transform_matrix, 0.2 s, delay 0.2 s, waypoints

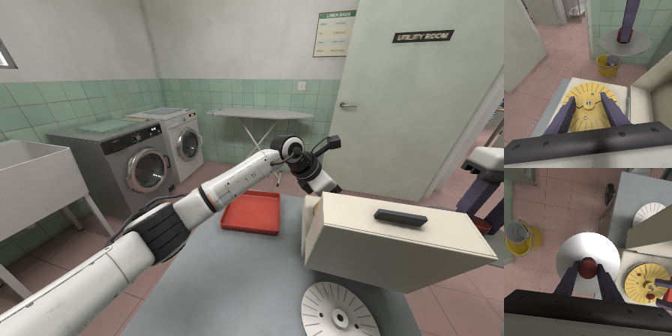R 465 -437 202, 0 0 -100, 15 99 0, 43. L 562 -217 160, 16 -71 -68, -98 -22 1, 61. Base. Camera 161 9 484, 87 9 -49, 10 -99 0
right matrix: -0.989 0.147 -0.001 0.465 0.147 0.989 0.003 -0.437 0.002 0.002 -1.000 0.202; gripper: 0.043
left matrix: 0.154 -0.976 0.156 0.562 -0.665 -0.219 -0.714 -0.217 0.731 0.006 -0.683 0.160; gripper: 0.061
base: 0.000 0.000 0.000

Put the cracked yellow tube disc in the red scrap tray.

right matrix: -0.989 0.145 -0.001 0.464 0.145 0.989 0.003 -0.436 0.001 0.003 -1.000 0.203; gripper: 0.033
left matrix: 0.154 -0.975 0.160 0.564 -0.663 -0.222 -0.715 -0.226 0.733 0.004 -0.681 0.129; gripper: 0.048
base: 0.000 0.000 0.001
